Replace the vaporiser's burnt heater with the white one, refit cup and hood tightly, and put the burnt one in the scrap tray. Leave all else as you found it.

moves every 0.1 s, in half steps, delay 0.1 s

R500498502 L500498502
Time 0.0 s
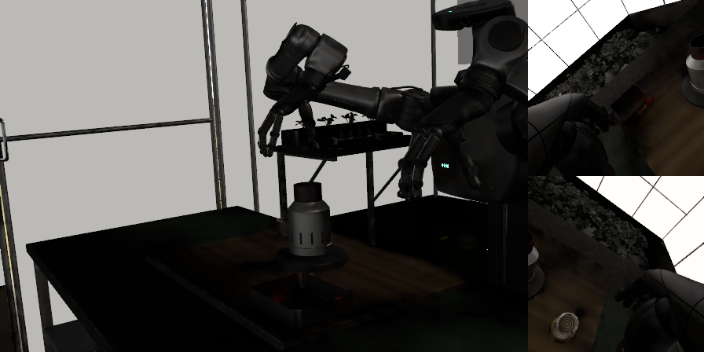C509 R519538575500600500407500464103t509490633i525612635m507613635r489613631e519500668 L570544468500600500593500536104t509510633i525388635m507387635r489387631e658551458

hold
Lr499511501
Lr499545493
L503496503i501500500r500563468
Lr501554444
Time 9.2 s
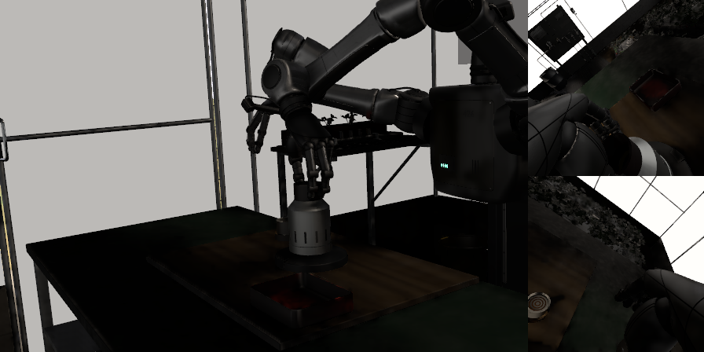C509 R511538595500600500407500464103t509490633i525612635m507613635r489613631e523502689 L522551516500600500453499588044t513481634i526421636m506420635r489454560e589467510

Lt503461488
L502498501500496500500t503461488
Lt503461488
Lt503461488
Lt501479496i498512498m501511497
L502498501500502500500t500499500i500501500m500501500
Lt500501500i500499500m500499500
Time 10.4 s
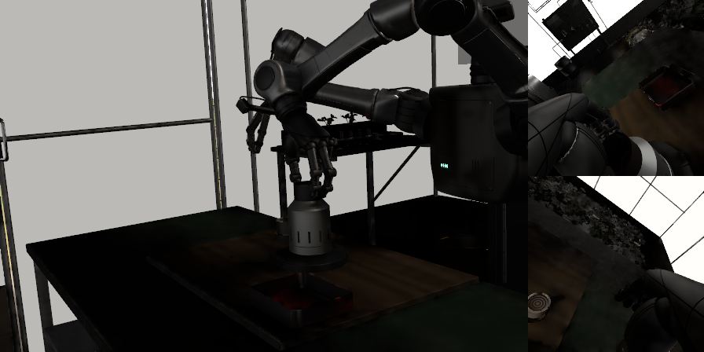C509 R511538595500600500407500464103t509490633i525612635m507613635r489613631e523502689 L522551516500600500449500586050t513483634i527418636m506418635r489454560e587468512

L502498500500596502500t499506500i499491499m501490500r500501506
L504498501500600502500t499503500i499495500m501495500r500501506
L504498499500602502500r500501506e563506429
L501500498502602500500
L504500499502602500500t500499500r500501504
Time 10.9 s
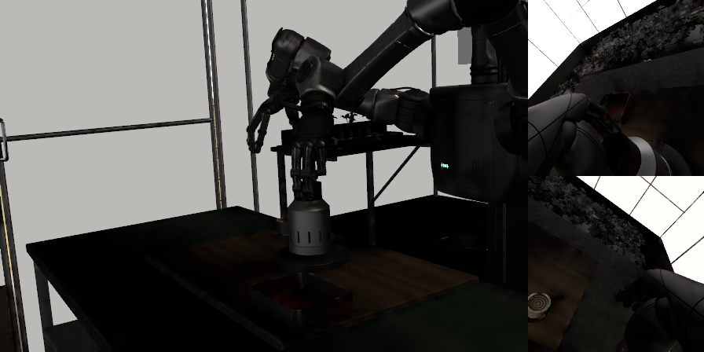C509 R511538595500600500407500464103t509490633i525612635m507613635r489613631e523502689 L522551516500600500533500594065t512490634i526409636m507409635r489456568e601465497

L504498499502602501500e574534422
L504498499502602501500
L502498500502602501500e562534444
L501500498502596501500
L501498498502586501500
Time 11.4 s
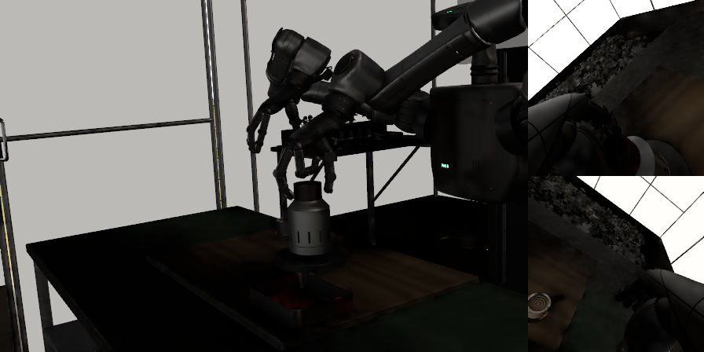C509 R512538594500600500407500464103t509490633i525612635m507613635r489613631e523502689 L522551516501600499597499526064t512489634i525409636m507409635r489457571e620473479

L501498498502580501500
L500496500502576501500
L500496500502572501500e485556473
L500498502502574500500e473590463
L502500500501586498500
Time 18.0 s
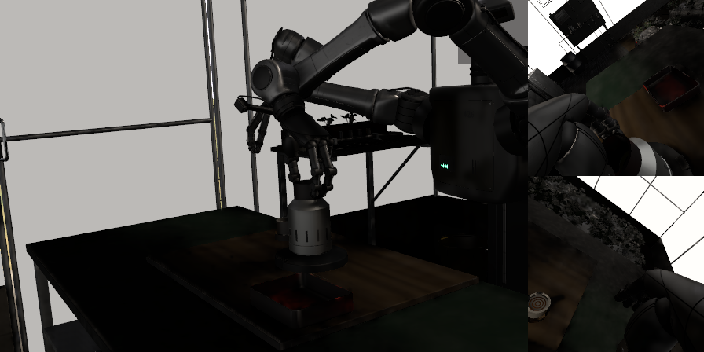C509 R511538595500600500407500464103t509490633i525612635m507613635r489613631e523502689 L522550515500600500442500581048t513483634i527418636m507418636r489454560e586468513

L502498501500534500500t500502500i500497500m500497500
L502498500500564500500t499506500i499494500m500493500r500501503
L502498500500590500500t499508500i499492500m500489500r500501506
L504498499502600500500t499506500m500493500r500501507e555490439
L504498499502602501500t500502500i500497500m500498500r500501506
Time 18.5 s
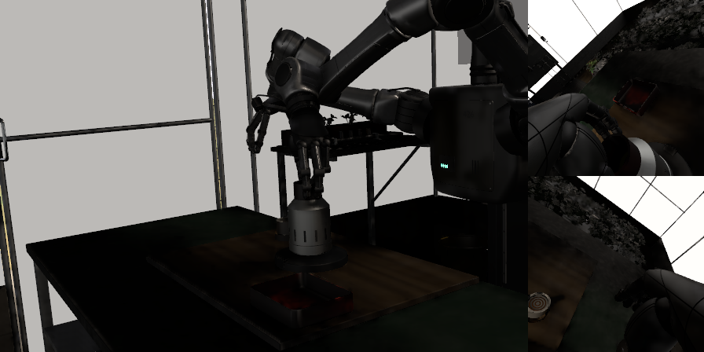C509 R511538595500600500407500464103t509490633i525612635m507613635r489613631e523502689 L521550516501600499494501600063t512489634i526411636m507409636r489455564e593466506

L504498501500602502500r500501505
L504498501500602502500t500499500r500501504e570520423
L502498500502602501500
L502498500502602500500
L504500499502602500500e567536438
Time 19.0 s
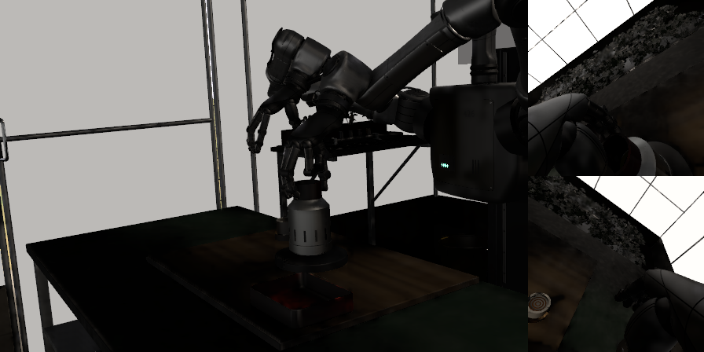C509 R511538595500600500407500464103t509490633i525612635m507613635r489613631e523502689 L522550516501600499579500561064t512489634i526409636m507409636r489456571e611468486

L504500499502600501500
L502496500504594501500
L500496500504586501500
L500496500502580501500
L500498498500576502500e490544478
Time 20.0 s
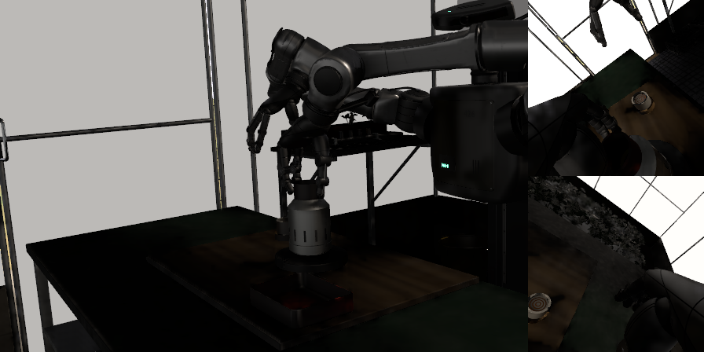C509 R511538594500600500407500464103t509490633i525612635m507613635r489613631e523502689 L522550515499600499550499414064t512489634i526409636m507409636r489456571e618493469

L501498504501602496500
L500498502501602496500e400530555
L502500501500602498500
L503498503498600499500e410510569
L503498503497584497500
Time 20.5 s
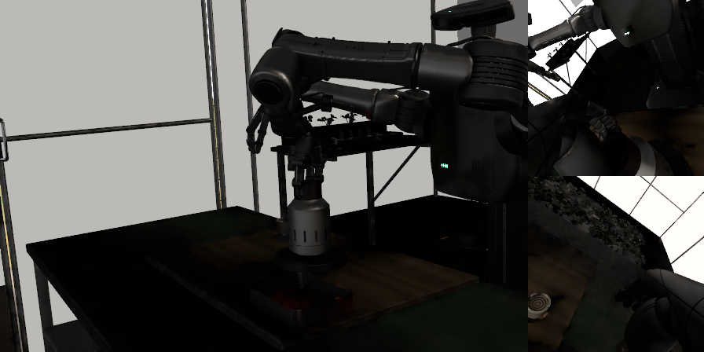C509 R511538594500600500407500464103t509490633i525612635m507613635r489613631e523502689 L522550515498600501457500410064t512489634i526409636m507409636r489456571e595503479

L503498503497564497500
L502500501497536497500
L502498500
hold
hold
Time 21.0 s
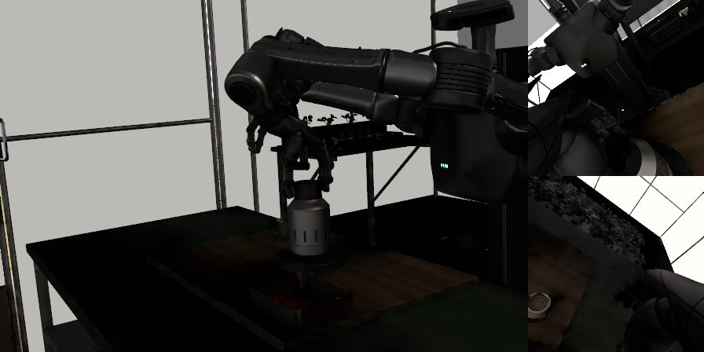C509 R511538595500600500407500464103t509490633i525612635m507613635r489613631e523502689 L522550515500600500425500434064t512489634i526409636m507409636r489456571e584504488

Lt500499500m500501500
L504500499500498500500t501495500i500504500m500505500
Lt501492500i500507499m500508499
Lt502490500i500510499m500510499
L502498501t502489500i500511500m500511500
Lt500502500i500511500m500511500
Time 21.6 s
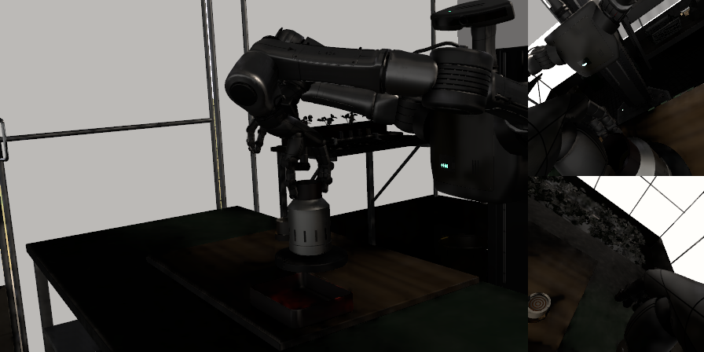C509 R511538595500600500407500464103t509490633i525612635m507613635r489613631e523502689 L522550515500600500426500433050t513482634i526416635m507417635r489456571e584504488

Lt500495499i499502500m500502499
Lt502478495i498507498m500508496r500500497
Lt504462489i498513496m500514494
L502498500500496500500t504460488i498517496m499517494r500500497
L504496501500478502500t504461488i498520496m499520494r500500497e508492492
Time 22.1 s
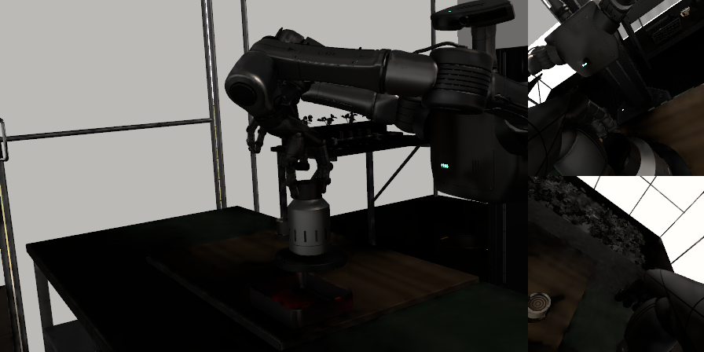C509 R511538595500600500407500464103t509490633i525612635m507613635r489613631e523502689 L522550515501600500426500433045t514480633i525419635m507419635r489456569e584504488

L504496501500456502500t504461488r500500497
L504498501500430500500t504461487i498521495r500500497
L502498500500410500500t504460487i498520495r500499497e562490450
L502498500500402502500t504460487r500499497
L504498499500398502500t504461487r500499497e586476448
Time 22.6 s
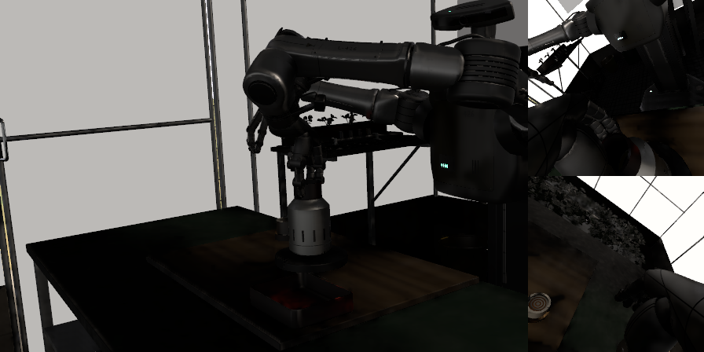C509 R511538595500600500407500464103t509490633i525612635m507613635r489613631e523502689 L522550515501600499467500405044t514480634i526420635m506420635r489456565e595501480

L502498500500398502500t504460487r500499497
L502498500500400502500t504461487e584458471
L502498500500400502500t504460487r500499498
L501498498499402502500t503461487r500499499
L501498498499410502500t503461487e546438510
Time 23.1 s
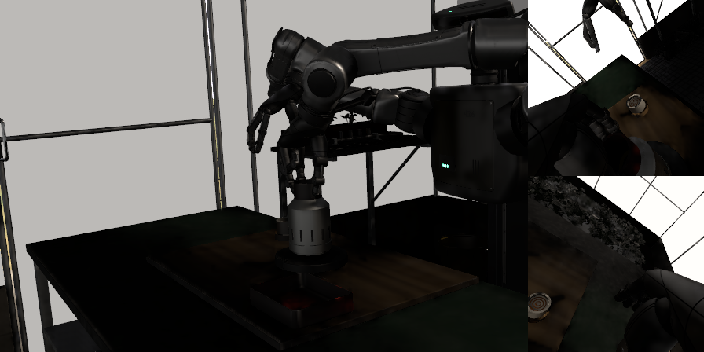C509 R512538595500600500407500464103t509490633i525612635m507613635r489613631e523502689 L522550516501600499559499419044t514480634i526420635m506420635r489454560e617491470

L502498500499416502500t503461487
L502498500499418502500t503461487e513452521
L504498499500418502500t503461487
L504498499499416502500t503461487
L502498500498410500500t503461487e463482525
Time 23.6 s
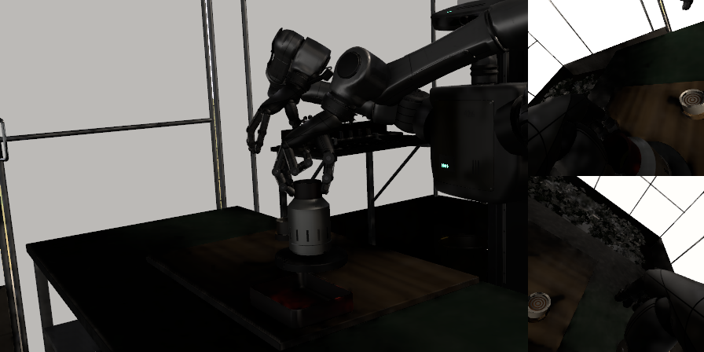C509 R511538595500600500407500464103t509490633i525612635m507613635r489613631e523502689 L522550516501600500599500487044t514479634i526420635m506420635r489453560e625478474

L502498500500404500500t503461487
L502498500498400500500t503461487e432470551
L502498500498398500500t503461487
L502498500500398500500t503461487e421468575
L502496500500408498500t503461487
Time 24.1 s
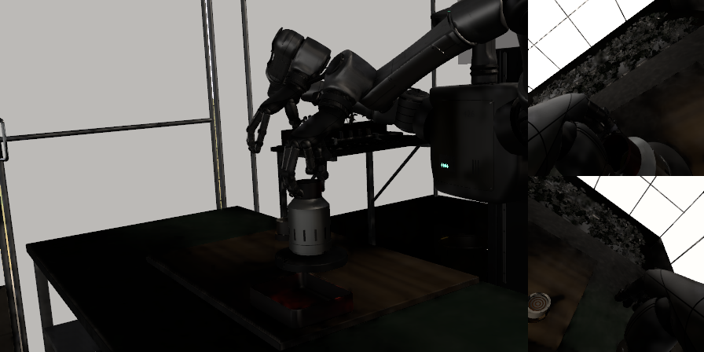C509 R511538595500600500407500464103t509490633i525612635m507613635r489613631e523502689 L522550516499600500570500571044t514480634i526420635m506420635r489453560e611471485

L504492499498444499500t503461487
L502490501498480500500t503461487
L504492499t503461487
Lt503461487
Lt503461487
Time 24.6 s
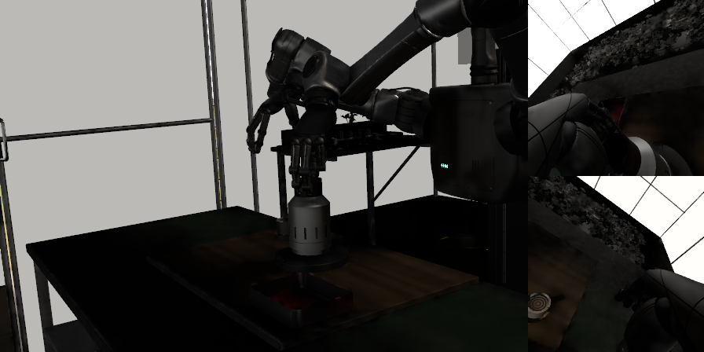C509 R511538594500600500407500464103t509490633i525612635m507613635r489613631e523502689 L522549515499600500532500595044t514480634i526420635m506420635r489453560e602467495

Lt503461487
L500494502t503461487
L502474501t502461487
L502450500t502461487
L502424500t502461487
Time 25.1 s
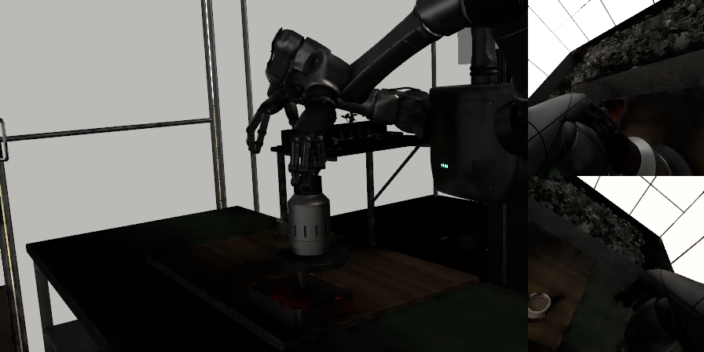C509 R511538595500600500407500464103t509490633i525612635m507613635r489613631e523502689 L522547515500600500533501595044t514480634i526420635m506420635r489453560e603466495

L498406500500502498500t502461487e519468518
L478410501500506498500t502461487e504476524
L451430502500512500500t502461487e483492523
L426478501500520500500t502461487e457516519
L409526499500524500500t502461487e440538515
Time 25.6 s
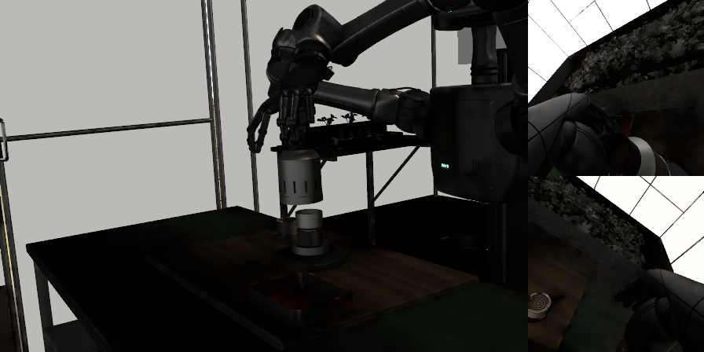C509 R512538595500600500407500464103t509490633i525612635m507613635r489613631e523502689 L516525516500600500537500593044t514480634i526420635m506420635r489453560e605460499

L405552498500526502500t502461487e433550514
L409562499499524502500t502461487
L422572500499522502500t502461487
L432580500501520504500t502461487
L452580499501514504500t502461487
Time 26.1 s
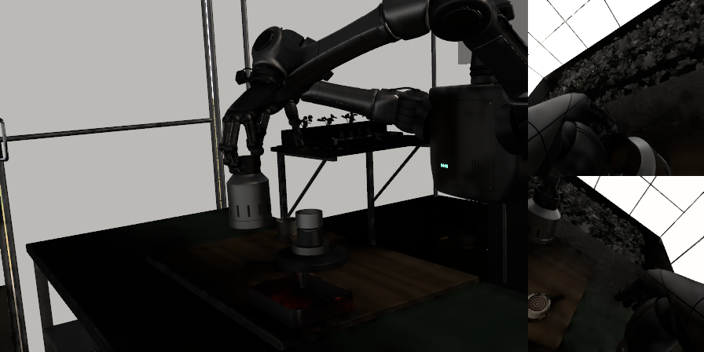C509 R511538595500600500407500464103t509490633i525612635m507613635r489613631e523502689 L491539515502600500557499582044t514480634i526420635m506420635r489453560e589473503

L473576500500508502500t502461487e467548502
L490558500t502461487e480532501
L500538502499502502500t501461487e487522499
L504518501t501461487e494514499
L504504499500500502500t501461487
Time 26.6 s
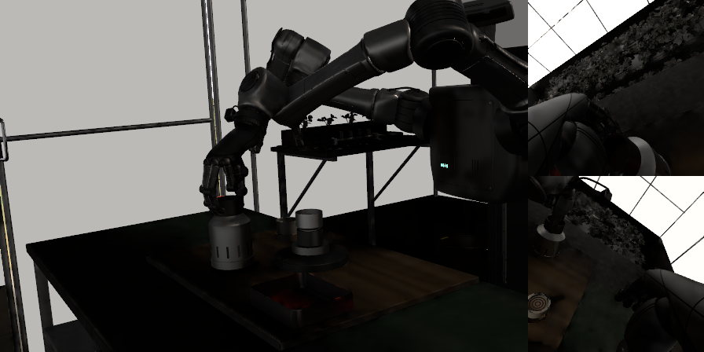C509 R511538595500600500407500464103t509490633i525612635m507613635r489613631e523502689 L484556516501600499563500578044t514480634i526420635m506420635r489453560e582483503

Lt501461487m501519493
Lt501461487
Lt500470492i498515496m500515495
L502500501500498500500t500490498i499505499m499505499
Lt500501500i500499500m499500500
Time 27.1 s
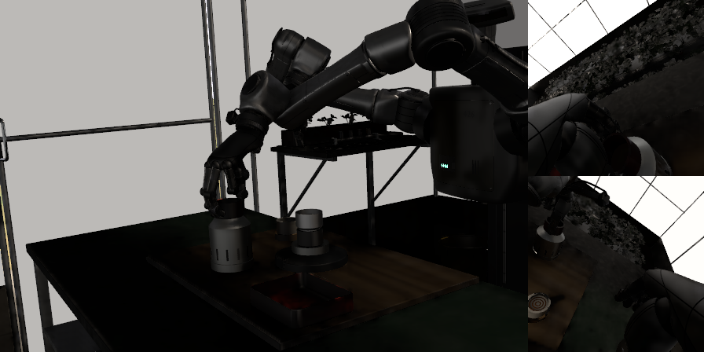C509 R511538595500600500407500464103t509490633i525612635m507613635r489613631e523502689 L484557515500600500563500578044t514480634i526420635m507420635r489453560e582483503

L502500500500498500500m499500500
L502498500i500499500m500499500
L504480499500502500500t500499500i500499500m500499500
L506460501t500501500i500497500m500497500
L518444500t499506500i500494500m500494500r500501503
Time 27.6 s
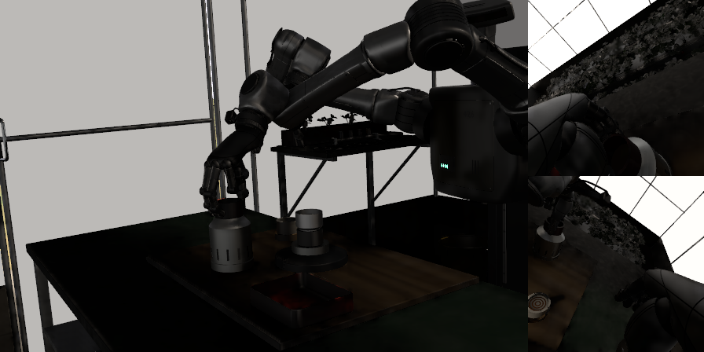C509 R511538595500600500407500464103t509490633i525612635m507613635r489613631e523502689 L484556516500600500562500578049t513483634i526418635m506418635r489453560e582483503

L537442501t499509500i500491500m500491500r500503506
L566466500t499509500i500490500m501490500r500502508e545464475
L591494501t499508500i500489500m501489500r500502507e557468462
L600510498t499509500i500489500m500489500r500501505e559478457
L600518498e556488458
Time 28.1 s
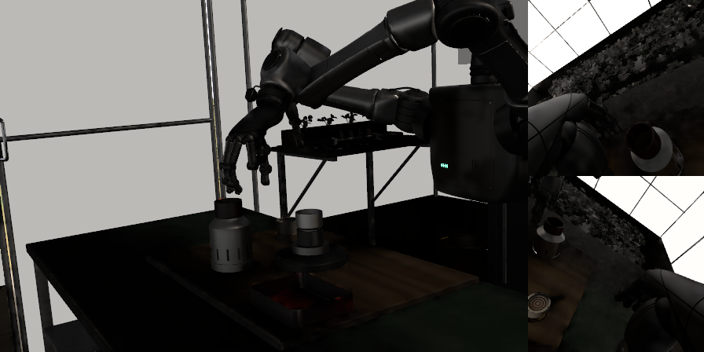C509 R511538595500600500407500464103t509490633i525612635m507613635r489613631e523502689 L497546516500600499563501578071t512492634i526405635m507405636r489456568e593474497

L593526500i499497500m500497500r500500502e548496462
L581530501e540500468
L560532502501500498500i500501500
L537530501
L518520500
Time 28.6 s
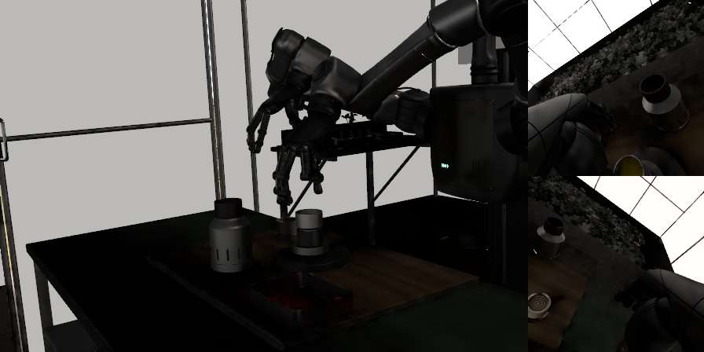C509 R512538595500600500407500464103t509490633i525612635m507613635r489613631e523502689 L519553516499600500563501578085t510499634i525398635m507399636r489457571e606472487

L506506501
hold
hold
L502518500t500499500i500502500m500501500
L502536500t501495500i500505500m500505500
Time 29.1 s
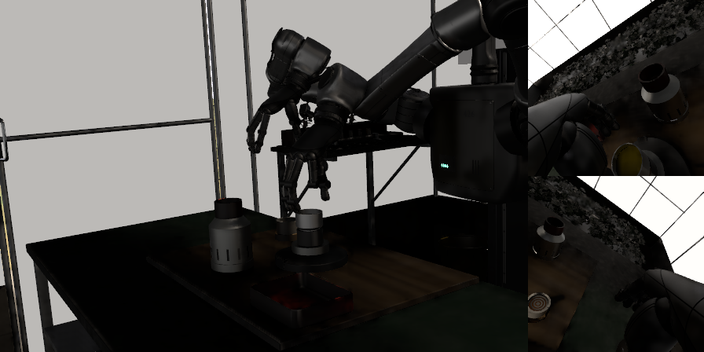C509 R511538595500600500407500464103t509490633i525612635m507613635r489613631e523502689 L522556516500600500563500578085t510499634i526399635m507399636r489457571e607473486

L500538500t501492500i500508500m500508500
L500528502t502490500i500510500m500510500
L502514501t502489500i500511500m500511500
Lt502489500i500511500m500511500
Lt502490500i500511500m500511500
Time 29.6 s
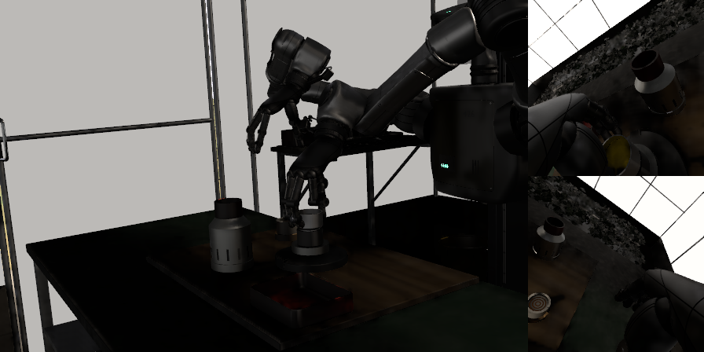C509 R511538595500600500407500464103t509490633i525612635m507613635r489613631e523502689 L521564516500600500563500578059t512487634i526413635m507412636r489457571e604477485

Lt502491500i500511500m500511500
Lt500499500m500511500
Lt500497500i499501500m500501499
L502500501t501487498i499504499m500503498r500499497
Lt502477496i499507498m500506497r500500497
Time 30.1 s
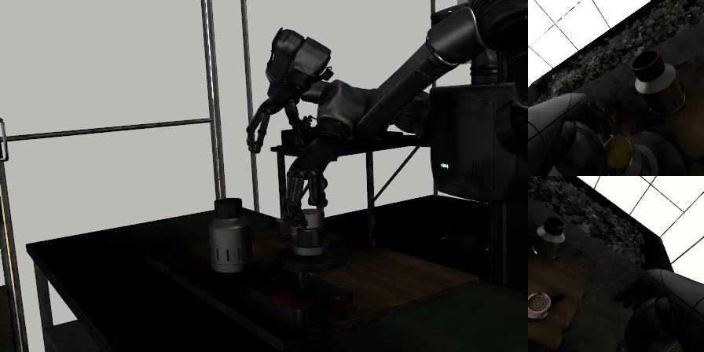C509 R511538594500600500407500464103t509490633i525612635m507613635r489613631e523502689 L521564516500600500563500578047t513483634i526420636m507420636r489457571e604477485

Lt502477496i499509498m500509497r500500497
L502496500t502477496i499513498m500512497r500500497
L502484500t502478496r500500497
L503470497t502478496r500500497e509484504
L512466483t502477495r500499497e524482496
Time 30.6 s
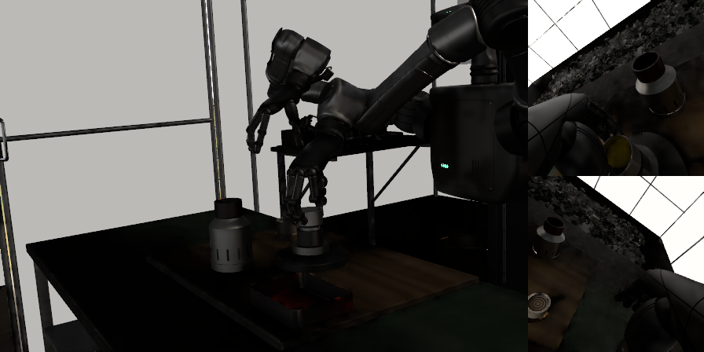C509 R511538594500600500407500464103t509490633i525612635m507613635r489613631e523502689 L522562516500600500563500578045t513481634i526421636m507420636r489456566e604477485

L525470465t502477495r500499497
L536492446t502477495r500499497
L545518431t502477495r500499497
L546536425t502477495i498512497
L543542432t502477495r500499499e548530460
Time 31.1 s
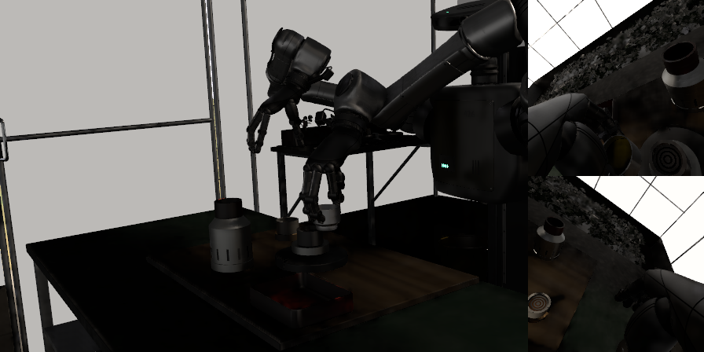C509 R511538594500600500407500464103t509490633i525612635m507613635r489613631e523502689 L530560502500600500563500578044t513481634i526421636m507420636r489455561e616476478

L538546444t502477495r500499499e538528468
L529544458t502477496e523528476
L519538475t502477496e509524486
L510530489t502477495e496518493
L503516497t502476495
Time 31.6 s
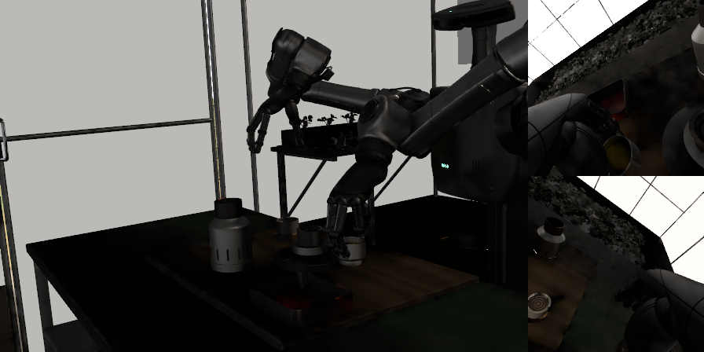C509 R511538594500600500407500464103t509490633i525612635m507613635r489613631e523502689 L537573490500600500563500578045t513481634i526421635m507421636r489454560e625484470

Lt502476495
Lt502477495
Lt502477495
Lt502477495
Lt502477495
Lt502477495
L500496502t502477495
Lt502477495
Lt502477495
Lt502477495
Lt502477495
L500504502t502477495
L500514502t503477495
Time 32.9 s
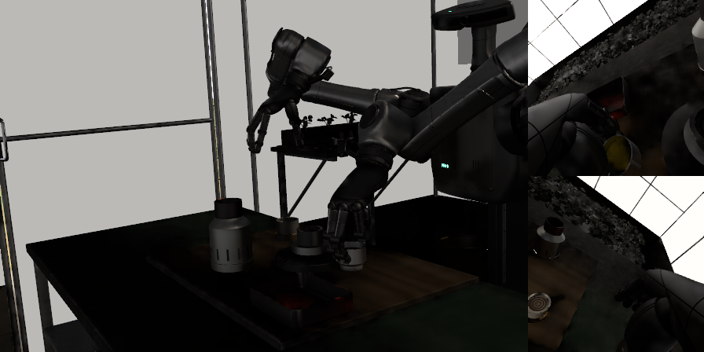C509 R511538594500600500407500464103t509490633i525612635m507613635r489613631e523502689 L537574490500600500563500578044t513481634i526421635m507421636r489454560e625485470

L502518501t503477495
L502516500t503477495
L502510501t503477495
L502502501t503477495
Lt503477495m499511497
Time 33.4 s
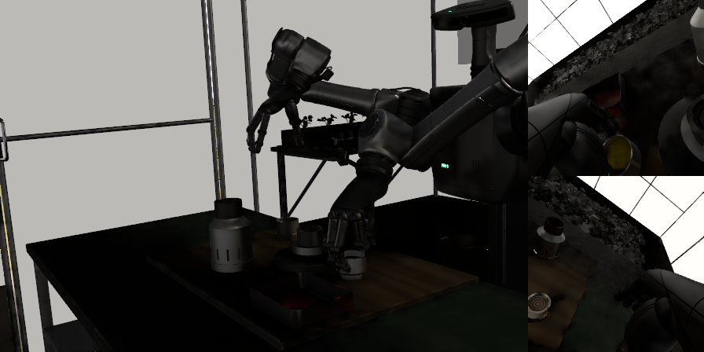C509 R511538594500600500407500464103t509490633i525612635m507613635r489613631e523502689 L537578489500600500563500578044t513481634i526421635m507421636r489454560e623488469

Lt503477495
Lt503477495
Lt501488498i499506499m500506498
L502500501500498500500t500501500i501500500m501500500
Li500499500
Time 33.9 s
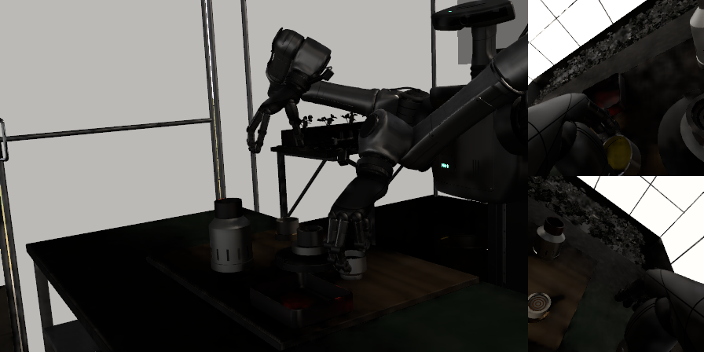C509 R511538594500600500407500464103t509490633i525612635m507613635r489613631e523502689 L537578490500600500563500578045t513481634i526420635m507420636r489454560e623488469

Lm500499500
L500488502t500501500i499499500
L500468502500502500500i500499500m500499500
L496446509t499504500i500495500m500495500r500500501
L488434526t499507500i500492500m500491500r500502505e495464520
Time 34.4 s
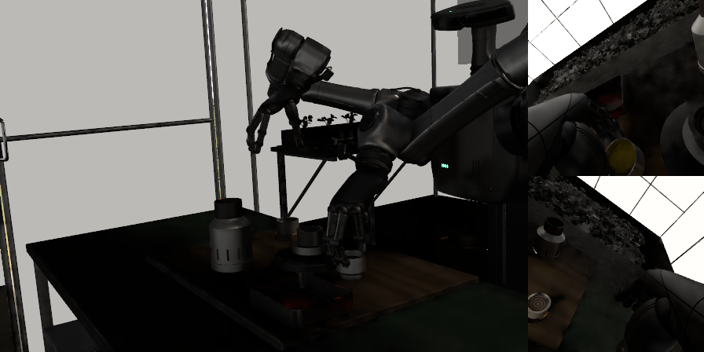C509 R511538594500600500407500464103t509490633i525612635m507613635r489613631e523502689 L537574490501600500563500578050t513484634i526418636m507418636r489454560e624486469

L473438550t499509500i500490500m500489500r500503507e469460532
L458454572t499509500i500489500m500489500r500503507e439466544
L450470584t499509500i500489500m500490500r500501506e425474549
L452484584t499507500i500491500m500492500e423482549
L461498569r500499503e434492543
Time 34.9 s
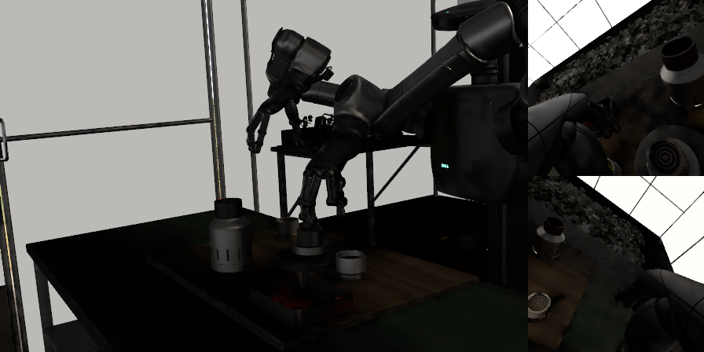C509 R511538595500600500407500464103t509490633i525612635m507613635r489613631e523502689 L527562507500600500563500578079t511497634i526402636m507402636r489457569e615477478

L474512547
L488516528500502502500r500500501
hold
hold
L502498500
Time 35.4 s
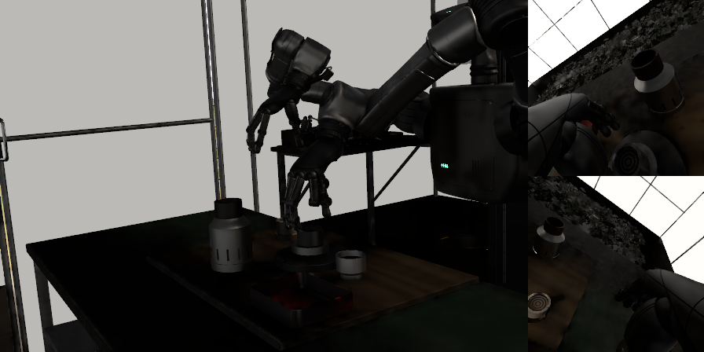C509 R511538594500600500407500464103t509490633i525612635m507613635r489613631e523502689 L522564516500600500563500578085t510500634i526399636m507399636r489456571e604477485

hold
L500508500t500498500i500502500m500503500
L500526500t501495500i500506500m500506500
L500536500500498500500t501492500i500509500m500509500
L502534500t502490500i500510500m500511500
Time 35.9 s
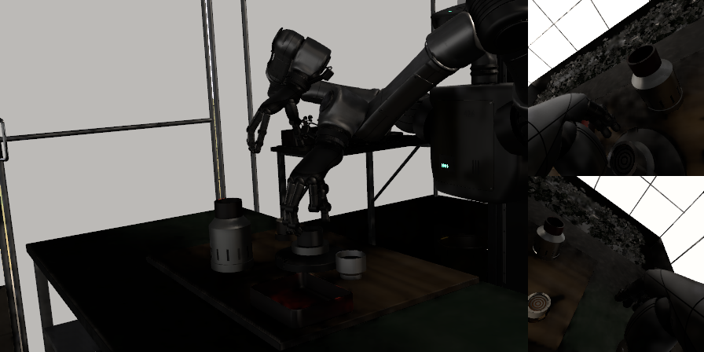C509 R511538595500600500407500464103t509490633i525612635m507613635r489613631e523502689 L521568516500600500563500578077t511496634i526403636m507403636r489457571e603479485

L502520500t502490500i500511500m500511500
Lt502490500i500511500m500511500
Lt502490500i500511500m500511500
Lt502491500i500511500m500511500
Lt502491500i500511500m500504500
